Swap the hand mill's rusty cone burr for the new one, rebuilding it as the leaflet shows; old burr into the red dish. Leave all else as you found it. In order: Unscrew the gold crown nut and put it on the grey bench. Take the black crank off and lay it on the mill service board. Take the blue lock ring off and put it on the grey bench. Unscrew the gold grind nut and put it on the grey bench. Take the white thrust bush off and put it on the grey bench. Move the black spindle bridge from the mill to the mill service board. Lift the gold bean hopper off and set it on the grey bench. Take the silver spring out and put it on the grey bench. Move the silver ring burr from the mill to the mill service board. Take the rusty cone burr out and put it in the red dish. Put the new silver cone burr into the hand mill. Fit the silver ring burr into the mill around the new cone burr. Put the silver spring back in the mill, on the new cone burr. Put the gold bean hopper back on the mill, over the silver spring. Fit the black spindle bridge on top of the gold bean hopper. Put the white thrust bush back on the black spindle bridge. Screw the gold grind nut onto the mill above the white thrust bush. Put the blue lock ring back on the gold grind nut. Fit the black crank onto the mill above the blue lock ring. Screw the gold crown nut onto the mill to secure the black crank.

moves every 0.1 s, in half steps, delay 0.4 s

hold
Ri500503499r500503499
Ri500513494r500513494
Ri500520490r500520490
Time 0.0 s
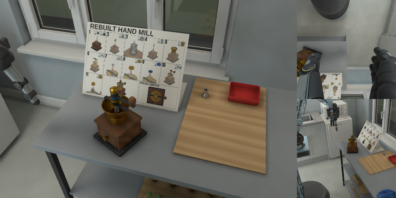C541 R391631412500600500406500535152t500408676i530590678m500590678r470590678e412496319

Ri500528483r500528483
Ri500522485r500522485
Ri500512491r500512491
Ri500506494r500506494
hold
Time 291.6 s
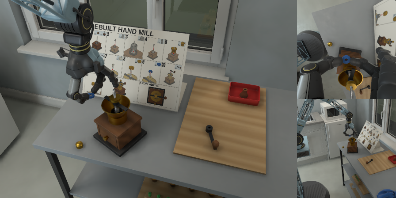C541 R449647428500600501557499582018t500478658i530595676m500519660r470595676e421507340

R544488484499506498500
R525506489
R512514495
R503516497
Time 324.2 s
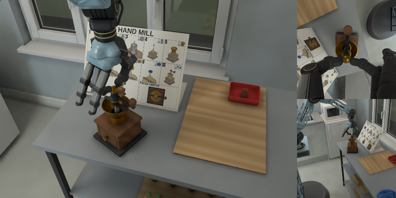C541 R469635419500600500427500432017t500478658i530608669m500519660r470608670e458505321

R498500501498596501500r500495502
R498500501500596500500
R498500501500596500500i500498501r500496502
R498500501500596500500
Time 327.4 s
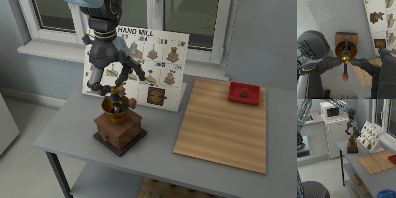C541 R469636420500600500561500579022t500475658i530605671m500521660r470603672e432503331

R500500500500404500500r500504497
R500500497500404500500
R500500497500402500500i500501499
R500500500500402500500
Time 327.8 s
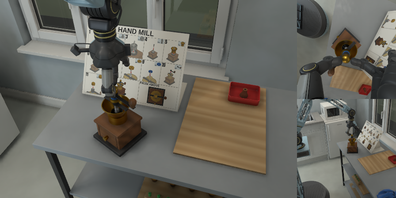C541 R469635420500600500497500600022t500476658i530622659m500521660r470621660e437503328

R500500500500402500500
R500500500500404500500r500502498
R500500497500404500500
R500500497500404500500
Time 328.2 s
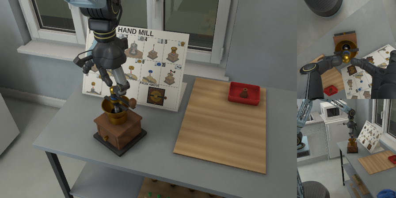C541 R469636419500600500434500575022t500476658i530624657m500521660r470623658e442503326

R500500497500402500500
R502500499500402500500
R500500500500402500500
R500500500500404500500
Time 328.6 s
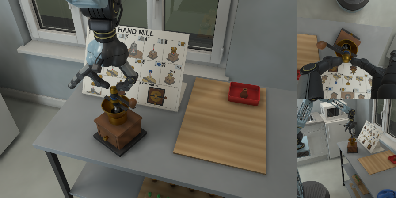C541 R469635419500600500402500517022t500476658i530624657m500521660r470623659e448503324

R502500499500404500500t500501500m500499500r500502498
R503500500500402500500t500505500m500495500e528508493
R503500500500402500500
R500500500500426500500t500505500m500495500
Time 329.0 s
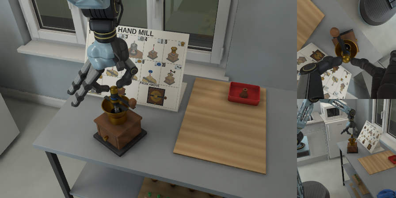C541 R469635419500600500413500451022t500476658i530624657m500521660r470623659e454505322

R500500500500464500500t500501498m500497498
Rt500503497i500496504m500493496r500500499
Rt500506496i500493506m500490494r500496503
Rt500506496i500493506m500489494r500493506
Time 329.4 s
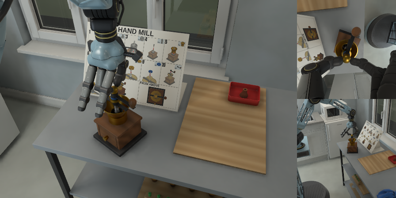C541 R469635419500600500463500407018t500478659i530625657m500519661r470622659e460506321

R500500500500510500500t500507496i500492506r500493505
R497500500500542500500i500492506r500495504
R497500500500578500500i500492506r500496503
R497500500500598500500i500492505r500494504
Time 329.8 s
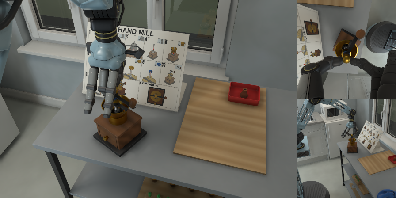C541 R470636419500600500471500404018t500478659i530620661m500519661r470616664e462507320

R497500500500602500500i500492505r500497502
R498500501500602500500i500492505
R498500501500602500500i500492505r500499501
R498500501500600500500
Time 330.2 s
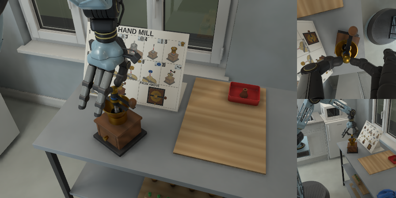C541 R469636419500600500439500420018t500478659i530611668m500519661r470610669e459506321

R497500503500596500500
R497500503500596500500i500499500r500501499
R500500503500596500500
R500500503500596500500
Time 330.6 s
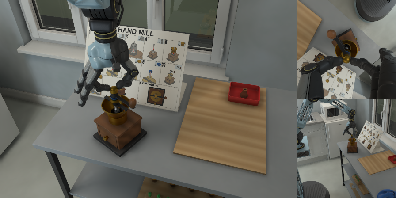C541 R469636419500600500402500480018t500478659i530602674m500519661r470607671e452504323

R500500503500594500500i500498501r500497502
R500500503500596500500
R500500503500596500500
R500500503500596500500
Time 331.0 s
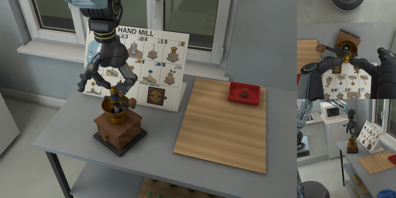C541 R469636419500600500411500545018t500478658i530599675m500519661r470607671e446503325

R500500503501596502500i500498500r500501499
R501500502501596502500
R501500502500596500500
R501500502500596500500i500499500r500498501
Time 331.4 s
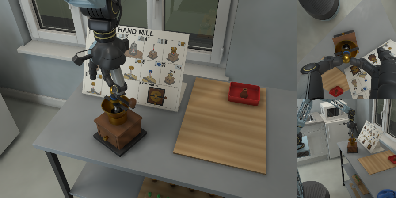C541 R469636419500600500458500591018t500478659i530597676m500519661r470604673e440503327

R501500502500596500500r500496502
R501500502500596500500
R501500502500596500500
R501500502500596500500r500497502
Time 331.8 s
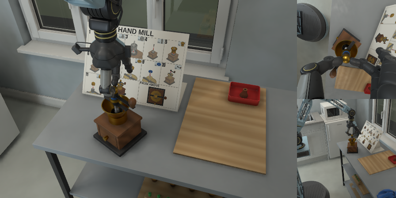C541 R469636420500600500524500597018t500478658i530595676m500519661r470605672e436503329

R500500500500594500500
R500500500500594500500
R502500499500596500500r500500499
R502500499500586500500t500505497m500492496r500501499
